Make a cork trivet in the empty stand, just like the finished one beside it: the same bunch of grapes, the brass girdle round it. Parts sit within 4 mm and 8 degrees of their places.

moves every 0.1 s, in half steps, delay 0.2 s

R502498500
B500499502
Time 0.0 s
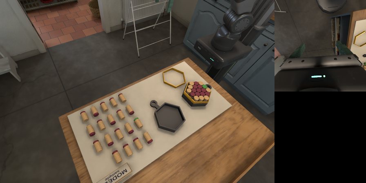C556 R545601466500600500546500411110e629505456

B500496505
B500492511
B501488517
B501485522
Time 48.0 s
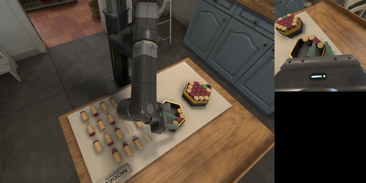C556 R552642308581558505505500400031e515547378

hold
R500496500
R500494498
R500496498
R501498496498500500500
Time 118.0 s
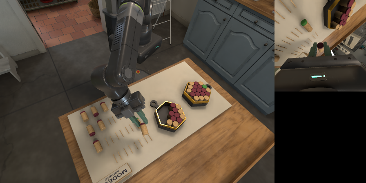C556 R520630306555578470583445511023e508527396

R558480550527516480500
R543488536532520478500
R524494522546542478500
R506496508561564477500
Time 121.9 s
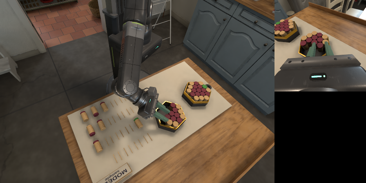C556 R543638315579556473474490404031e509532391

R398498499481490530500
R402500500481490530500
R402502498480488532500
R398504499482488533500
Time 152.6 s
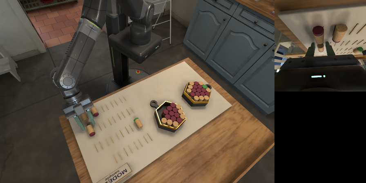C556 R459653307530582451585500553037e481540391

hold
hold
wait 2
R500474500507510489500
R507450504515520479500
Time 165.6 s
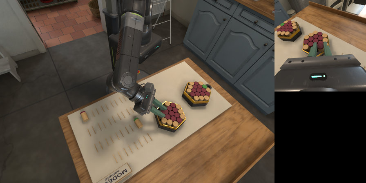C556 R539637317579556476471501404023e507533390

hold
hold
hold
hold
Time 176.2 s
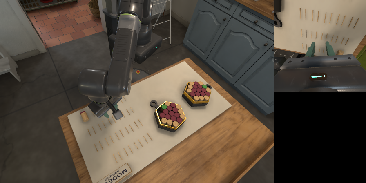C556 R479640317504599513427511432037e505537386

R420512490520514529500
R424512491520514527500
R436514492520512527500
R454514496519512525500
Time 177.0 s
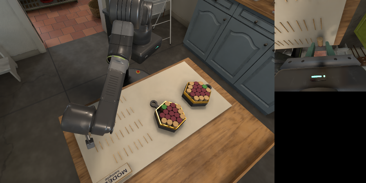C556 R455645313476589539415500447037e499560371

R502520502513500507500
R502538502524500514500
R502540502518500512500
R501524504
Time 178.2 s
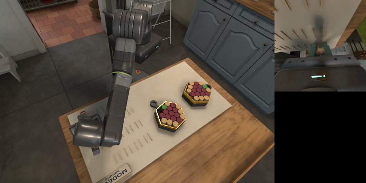C556 R455653313469582549415500447023e501571366

hold
R500472502491494488500
R505450503483488476500
R532448511478484472500
R562462514480484473500
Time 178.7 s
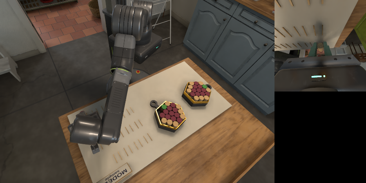C556 R456646313476589540419505441023e500563370

R577466513480484473500
R575472513480484473500
R575472515480484473500
R576472515480484473500
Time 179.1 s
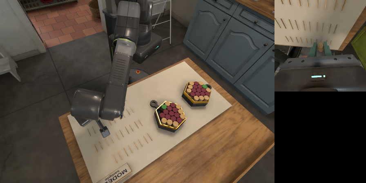C556 R472640316491597523429510430023e504544380

R578472516480484473500
R578474516480484473500
R579474514480484473500
R578476516480484471500
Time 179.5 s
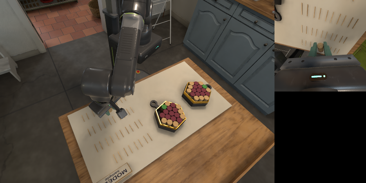C556 R487635319507599509439511422023e508532391

R578476516480484471500
R576478515480484473500
R578478516480484473500
R578480516480484473500
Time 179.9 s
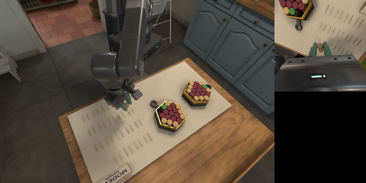C556 R504630322527596496452510413023e511524400

R575482515480484473500
R569484514480484473500
R559488511480484471500
R545494508481486473500
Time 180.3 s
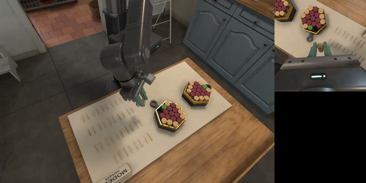C556 R521626325547587486464504407023e512519406

R523498505488492483500
R507498504
hold
hold
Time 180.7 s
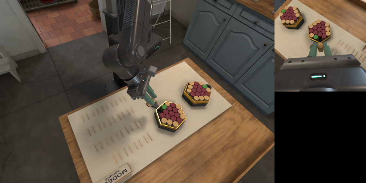C556 R527626325559579482471500404023e511519407

R524504493495500485500
R548508488491500469500
R546514488488500462500
R532518493488500464500
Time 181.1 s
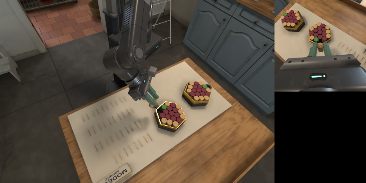C556 R532627324567571479471500404023e510521404

R517524498493500478500
R508526500
R503534503
R502540502
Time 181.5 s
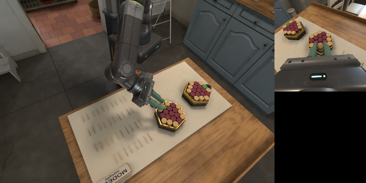C556 R537632323578557476471500404023e507527397

R500534502
R500524502500500500510
R499512504498500500508
R499504504
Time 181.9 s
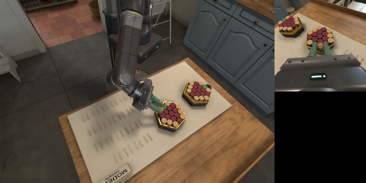C556 R537639323578557476471500404023e506531393

hold
hold
hold
hold
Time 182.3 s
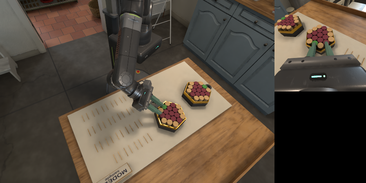C556 R537640323578557476471499404031e506531392

hold
R500482500
R498460502500500500540
R488436508500500500540
R475420513500500500540
R458416515500500500540
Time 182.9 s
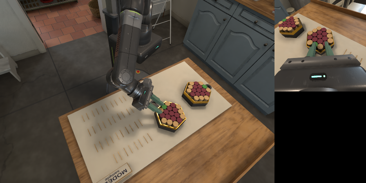C556 R536634323578557476471499404031e506527397

R447420519500498500540
R445432518500500500540
R453446516500500500500
R469464511
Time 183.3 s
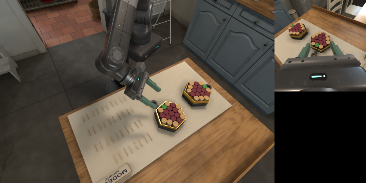C556 R527617326578557476471499404081e503519408

R482478508
hold
hold
hold
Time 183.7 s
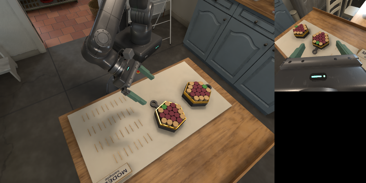C556 R520610328578557476471499404110e502518411

hold
hold
hold
hold
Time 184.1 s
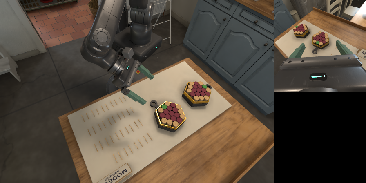C556 R520610328578557476471499404110e502518411

hold
hold
hold
hold
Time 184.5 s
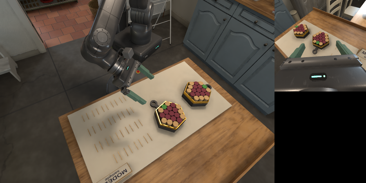C556 R520610328578557476471499404110e502518411

done
